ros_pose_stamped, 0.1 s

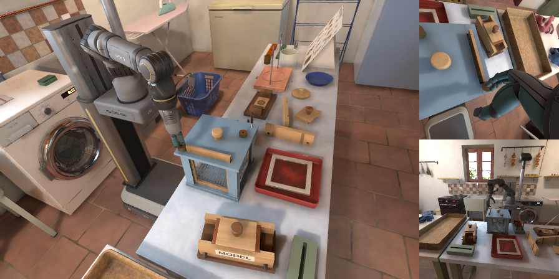R 494 -258 229, -26 46 -85, 42 -74 -53, 51, tips 12 8 105, 20 71 105, 5 71 105. Base. Camera 831 -668 659, -37 64 -67, 90 42 -10
pose: {position: {x: 0.4938, y: -0.2578, z: 0.2293}, orientation: {x: -0.929, y: -0.248, z: 0.071, w: 0.265}}
gripper: {position: 0.0506}
thumb: {thumb_x: 0.0125, thumb_y: 0.0076, thumb_z: 0.1046}
index: {index_x: 0.0202, index_y: 0.0707, index_z: 0.1052}
middle: {middle_x: 0.0051, middle_y: 0.0709, middle_z: 0.1054}
base: {forward: 0.0000, left: 0.0000, turn_left: 0.000}

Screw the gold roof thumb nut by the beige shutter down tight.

pose: {position: {x: 0.4833, y: -0.2700, z: 0.2300}, orientation: {x: -0.781, y: -0.561, z: 0.160, w: 0.223}}
thumb: {thumb_x: 0.0124, thumb_y: 0.0083, thumb_z: 0.1046}
index: {index_x: 0.0203, index_y: 0.0711, index_z: 0.1052}
middle: {middle_x: 0.0051, middle_y: 0.0706, middle_z: 0.1053}
